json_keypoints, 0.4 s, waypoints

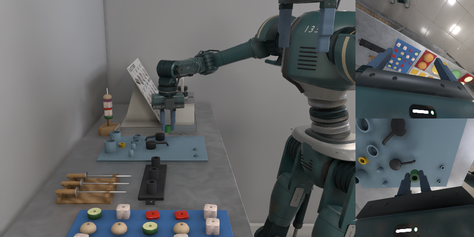R 463 -247 963, 0 -1 -100, -100 9 0, 22. L 351 348 1294, 0 0 -100, 0 100 0, 110. Base. Camera 763 942 1341, -26 -93 -27, -96 27 0
{"right": {"points": [462.9, -245.7, 1083.0, 484.3, -249.3, 963.1, 442.0, -245.4, 962.9]}, "left": {"points": [351.2, 348.0, 1413.9, 351.1, 412.7, 1293.7, 351.4, 282.7, 1294.1]}, "base": [0.0, 0.0, 0.000]}

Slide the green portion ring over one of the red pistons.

{"right": {"points": [439.6, -376.1, 1151.8, 458.9, -379.4, 1031.8, 418.9, -375.8, 1032.0]}, "left": {"points": [351.2, 347.9, 1414.2, 351.1, 412.6, 1294.1, 351.4, 282.6, 1294.3]}, "base": [0.1, 0.1, 0.000]}
